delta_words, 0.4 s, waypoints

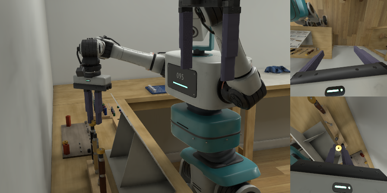R -191 402 1149, 0 100 0, -92 0 40, 23. L 116 127 659, 0 100 0, 42 0 -91, 128. Base. Camera 635, -1 27 96, 100 2 0

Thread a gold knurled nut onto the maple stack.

R right 8 down 1 near 15 ccw 4 close 23 L right 0 B500500500
